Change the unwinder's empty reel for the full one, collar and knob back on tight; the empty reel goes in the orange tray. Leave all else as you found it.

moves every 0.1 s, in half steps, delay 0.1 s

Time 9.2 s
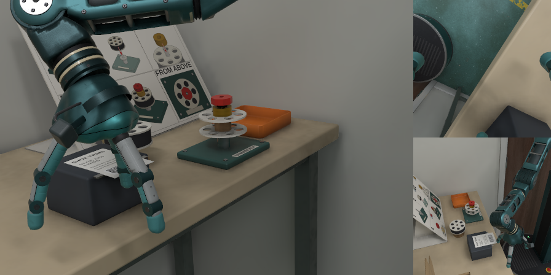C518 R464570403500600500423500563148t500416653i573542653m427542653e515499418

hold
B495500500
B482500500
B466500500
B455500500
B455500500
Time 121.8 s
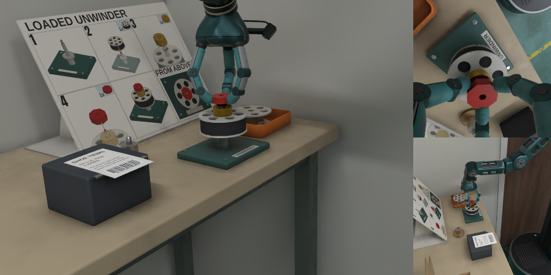C518 R503560496492598483454481413032t500476651i520512651m478513651e551495449

R499496496500610500500t500522489
R499496496500610500500
R500498498498608500500
R498498498498608500500
R498496498500610500500
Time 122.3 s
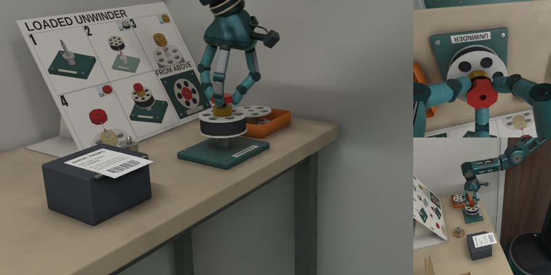C518 R503560495481598498402481492031t500476651i520512651m478512651e546486454

R498496498500610500500
R498496498498610500500
R498498498498610502500
R498498500500610502500
R498496500500610502500
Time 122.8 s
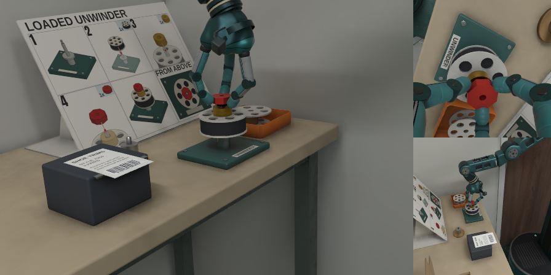C518 R503560495489598515441481579031t500476651i520512651m478513651e546482458

R498498500500610500500
R498498500500610500500
R500498500500610502500
R500498500500610502500
R500498502500610502500
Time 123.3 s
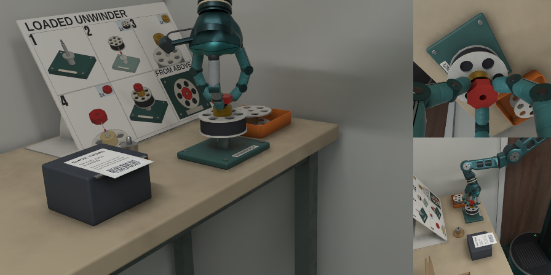C518 R502560496507598518536481592032t500476651i520512651m478512651e551489456

R500498502500610500500
R502498500502610500500
R502498500502610500500
R502498500502610500500
R502498500502608500500
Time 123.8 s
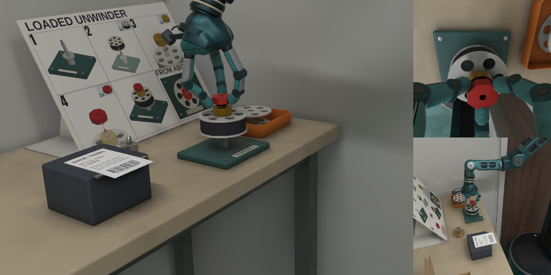C518 R502560496519598503596481518032t500476651i520512651m478512651e556497451

R502498500502604500500
R502498500502586500500
R502498498502562500500
R502496498502534498500
R499498496502512498500
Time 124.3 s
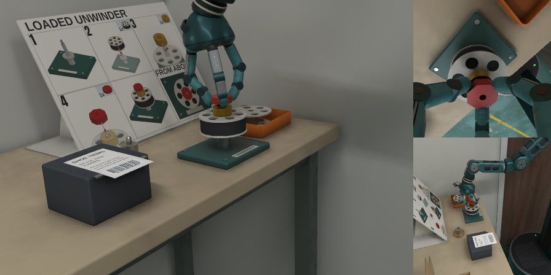C518 R502560496516598491587481454032t500476651i520512651m478512651e557499448

hold
hold
Rt500511496i485492493m515491493
R499498496500496498500t500501500i499500500m501500500
R499498496500490498500t500499500i501500500m499500500
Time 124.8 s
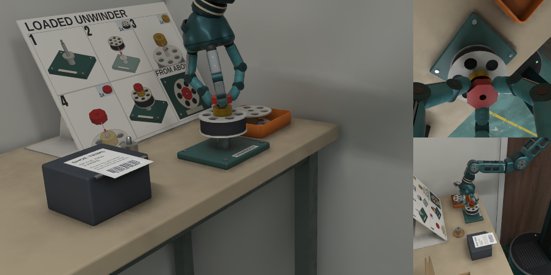C518 R502560496516598491587481454033t500475651i521512651m478513651e557499448

R499498496502480498500t500499500i501500500m499501500
R501500496502458498500t500499499i501500499m499501499
R501500496500436500500t500498499i501500499m498501499
R502500498500414500500t500497499i501501499m497502500
R502500500500400500500
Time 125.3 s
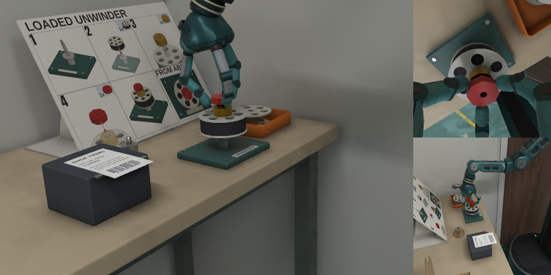C518 R502560495519598500598481497040t500471651i525514651m476514651e557498449

R502500500500392500500t500499500
R502500500500390500500
R500500500500390500500t500499501i502501501m499501501
R502500498500390498500t500498501i503502501m498501501
R502498498498390498500t500497501m498501501
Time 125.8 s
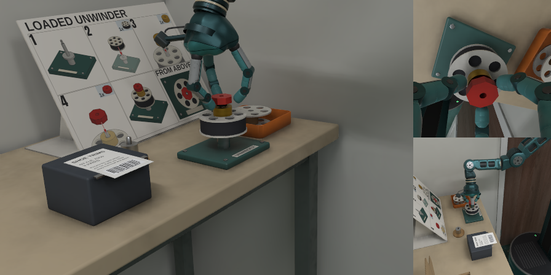C518 R503560495511598517555480581044t500469651i526515652m473515652e553492454

R502498500498388500500t500498501
R502500502500390500500t500498501i502501501
R502500500500390500500m499501500
R502498500500390498500
R502498500500390498500
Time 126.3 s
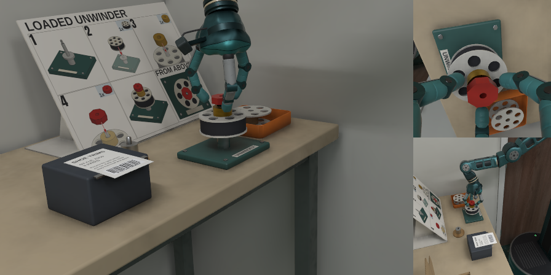C518 R503560496490598517451481585049t500467653i529517653m472516652e547484458

R500500500500390500500
R500500500500390500500
R500498502500390500500
R500500502500390498500
R500500502500390498500
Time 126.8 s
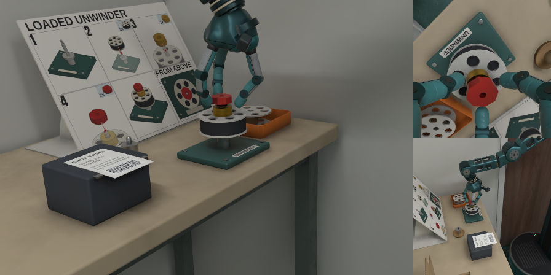C518 R503560496481598502403481513050t500467653i529517653m471517652e545484455

R498500500500390500500
R498500500500388500500
R498502500502388500500
R498500500502390500500
R500500500500392500500
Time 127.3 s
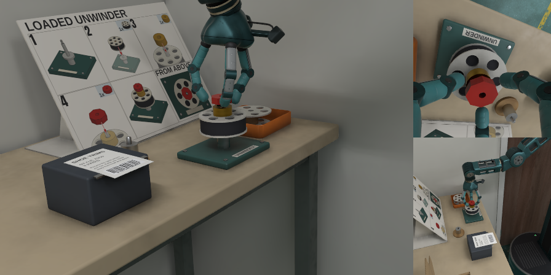C518 R502560496489598485438481424050t500467653i529517653m471517652e549492450

R498500500500390500500
R498500500500394502500
R498500500500414502500
R500500500500440500500
R500500500500468500500
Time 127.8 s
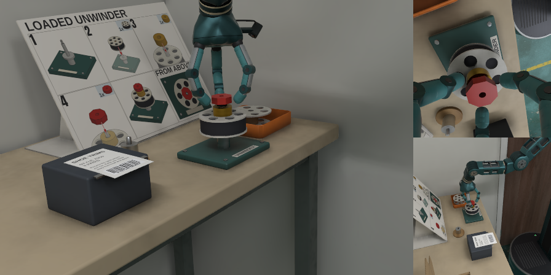C518 R502560496504598481515481403050t500467653i529517653m471517652e554498447

hold
R502500500500498502500
R502500500
hold
Rt500503500i497498500m502499500
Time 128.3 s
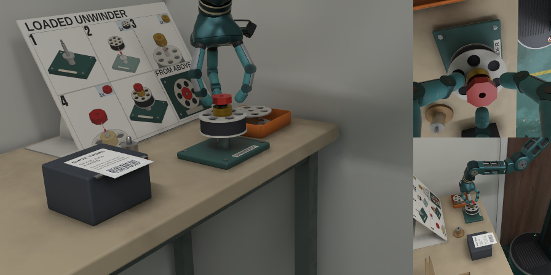C518 R503560496504598482521481404050t500467653i529517653m471517652e554498447

R500500502t500509500i492496500m507496500
R500500502500502500500t500512500i489494500m510494500
R500500502500510500500t500511500i490494500m510494500
R500500500500520498500t500505497i493496496m506496497
R500502498500540498500t500514492i481489488m518490489
R502502498500562500500t500520489i474485483m525486484
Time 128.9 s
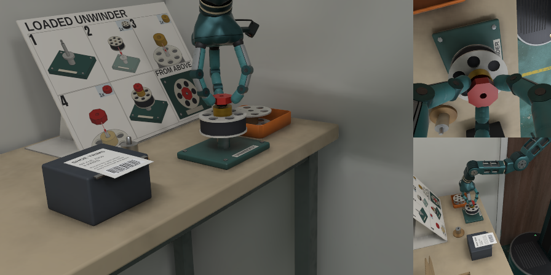C518 R503560496502598481510481402034t500475653i522513653m478513653e553497448

R502500500500584500500t500517492i479488488m520488489
R502498498500600500500m520488489
R500498498500610500500t500519491i476486486m523486486
R500498498500612500500t500521489i473484483m526485483
R500498498500610500500t500524488i470483480m529483481
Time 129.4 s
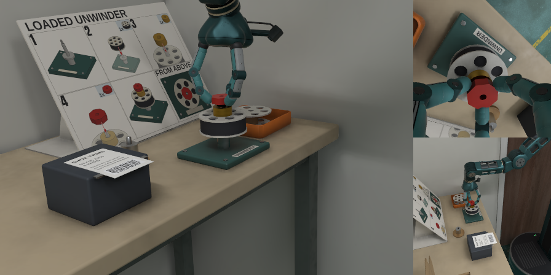C518 R503560496487598486433481428032t500476651i521512652m479512651e549492450

R498498498500610500500t500523488
R498498498498610500500
R498496498498610500500i471483481
R498496500498610500500
R498498500498612500500
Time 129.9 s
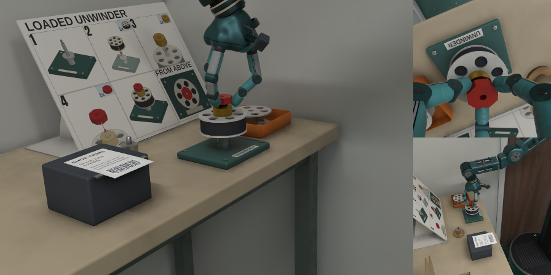C518 R503561495482598504404481519031t500476651i521512651m479512651e545483456

R498498500500612502500
R496496501500610502500
R496498503498612502500
R496498503498612502500
R498498502500612502500
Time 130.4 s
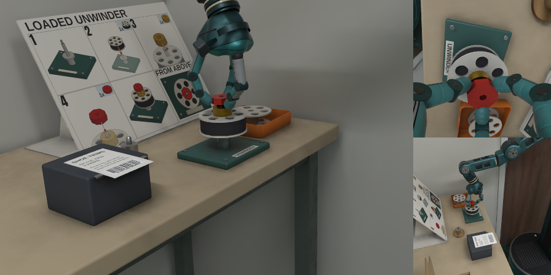C518 R502561495494598518466481592031t500476651i521512651m479512651e547483458

R498498502500610502500
R499498504500612502500
R499498504502612502500
R501498504502612502500
R501498504503612504500
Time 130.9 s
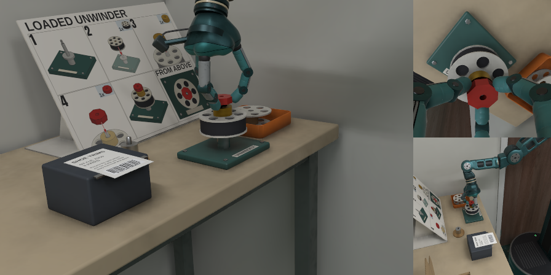C518 R502561496513598515560480578031t500476651i521512651m479512651e553492454

R501498504502612502500
R503498504502612502500
R502498502502612502500
R502498502502606502500
R502498502502586502500
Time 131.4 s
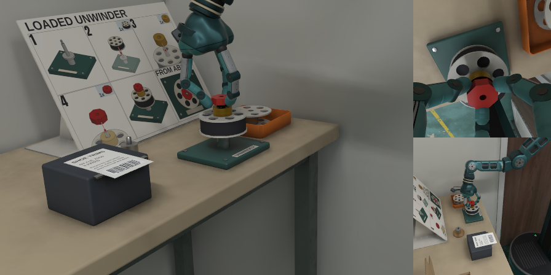C518 R502561496519598498598481489031t500476651i521512651m479512651e557498450

R502498500502562500500
R500498500502534500500
hold
hold
Rt500517493i477487487m523486487
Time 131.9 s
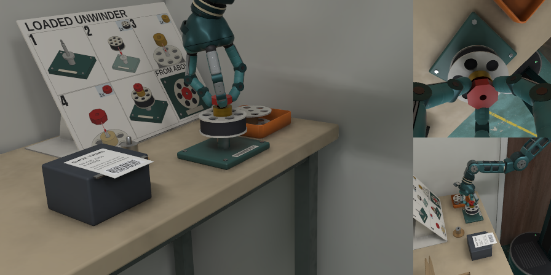C518 R502561496517598491586481453031t500476651i521512651m479512651e557499448

Rt500515494i479488489m521488489
Rt500508497i489494495m511493495
Rt500501500i499500500m501500500
R500498500500494500500t500500499i501500500m499500500
R500498498500488500500t500499500i501500500m499501500
R500498498500472500500t500499499i501501499m499501499
R500500498500450500500t500498499i501501499m498501499
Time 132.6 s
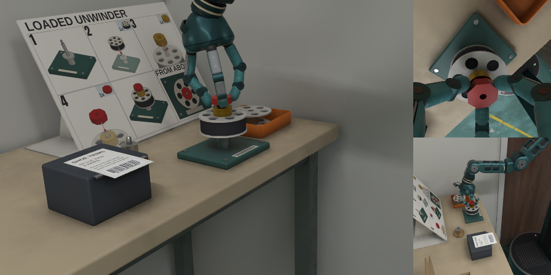C518 R502560496517598493589481459037t500474652i523513652m477514652e557499448

R502500498500426498500t500494500i505503500m496502500
R502500498500404498500t500493501m496502501
R502500498500394500500t500495501m496502501
R502500500498390500500t500498501
R500500500498390500500
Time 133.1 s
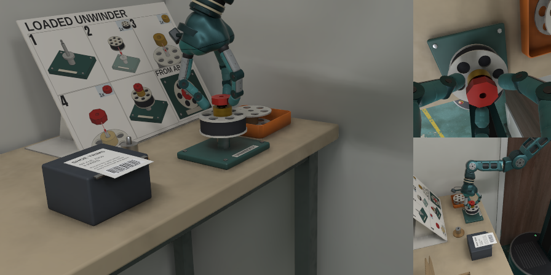C518 R503561496518598508592480535048t500467652i528516652m472516652e555496452

R500500500498390500500
R502500498500388500500
R502498500500388500500
R502498500500390500500
R502498500498390500500
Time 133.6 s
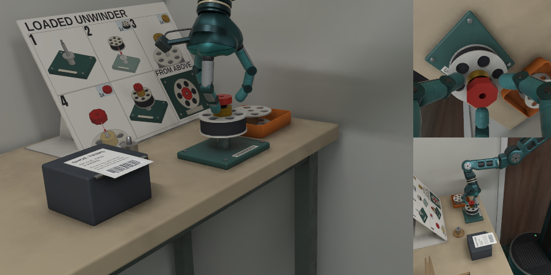C518 R503561496503598519517480597049t500467652i528516652m472516652e550487457

R502500500498390498500
R502500502500390500500
R502498500500390500500
R500498500500390500500
R500498500500388500500
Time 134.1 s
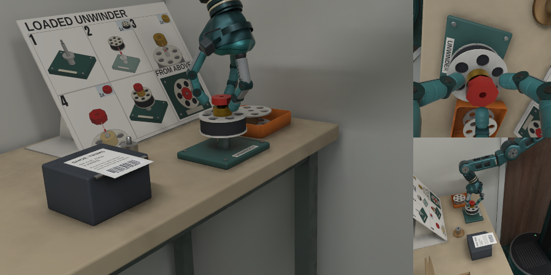C518 R503560496485598512427481566049t500467652i528516652m472516652e545481458

R500500500500388498500
R500502500502390498500
R498500502502390500500
R500500502500390500500
R498500502500390500500
